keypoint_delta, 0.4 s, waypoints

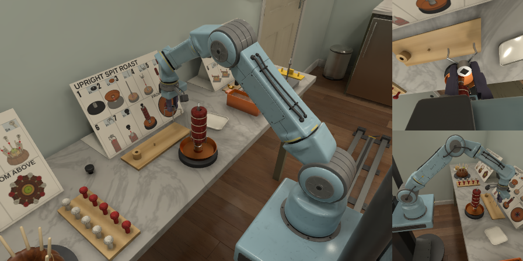R -95 584 932, 0 100 0, 63 1 77, 23. Base. Camera 722, 0 60 80, 100 -1 0

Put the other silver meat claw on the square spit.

R532362461513501519490501478
